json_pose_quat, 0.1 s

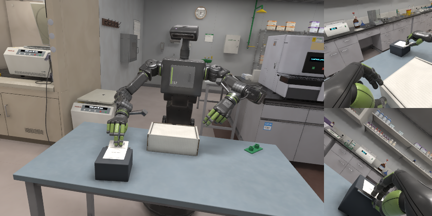R 758 -213 935, 62 9 -78, 77 10 63, 0, tips 15 42 123, 24 57 126, 6 58 126, -10 40 62, -21 39 56. L 576 146 1001, -3 -51 -86, -95 28 -13, 24, tips 15 -27 124, 24 -66 125, 6 -67 125, -10 -41 65, -22 -39 59. Base. Camera 1467 27 1342, -94 -10 -31, -13 99 7
{"right": {"position": [0.758, -0.213, 0.935], "rotation": [0.218, 0.623, 0.707, 0.253], "gripper": 0.000, "thumb": [0.015, 0.042, 0.123], "index": [0.024, 0.057, 0.126], "middle": [0.006, 0.058, 0.126], "ring": [-0.010, 0.040, 0.062], "little": [-0.021, 0.039, 0.056]}, "left": {"position": [0.576, 0.146, 1.001], "rotation": [0.167, 0.563, -0.784, 0.203], "gripper": 0.024, "thumb": [0.015, -0.027, 0.124], "index": [0.024, -0.066, 0.125], "middle": [0.006, -0.067, 0.125], "ring": [-0.010, -0.041, 0.065], "little": [-0.022, -0.039, 0.059]}, "base": [0.000, 0.000, 0.000]}

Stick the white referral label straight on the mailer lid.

{"right": {"position": [0.757, -0.213, 0.949], "rotation": [0.227, 0.620, 0.703, 0.264], "thumb": [0.015, 0.045, 0.122], "index": [0.023, 0.053, 0.124], "middle": [0.006, 0.053, 0.124], "ring": [-0.010, 0.040, 0.059], "little": [-0.020, 0.040, 0.055]}, "left": {"position": [0.575, 0.146, 1.001], "rotation": [0.166, 0.563, -0.784, 0.203], "gripper": 0.025, "middle": [0.006, -0.066, 0.125], "little": [-0.021, -0.039, 0.059]}}
